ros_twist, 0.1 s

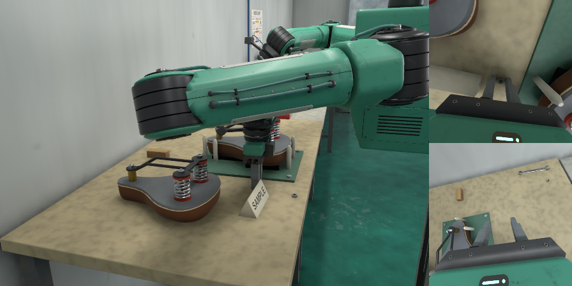R 513 -245 191, 61 1 -79, 2 -100 0, 46. L 364 106 13, 0 0 -100, 9 -100 0, 23. Base. Camera 118 969 414, 37 -88 -31, -93 -38 -3

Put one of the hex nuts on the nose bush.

right_twist: {linear: {x: 0.000, y: 0.000, z: 0.000}, angular: {x: 0.00, y: 0.00, z: 0.00}}
right_gripper: {position: 0.046}
left_twist: {linear: {x: 0.000, y: 0.000, z: 0.000}, angular: {x: 0.00, y: 0.00, z: 0.00}}
left_gripper: {position: 0.000}
cmd_vel: {linear: {x: 0.000, y: 0.000}, angular: {z: 0.00}}
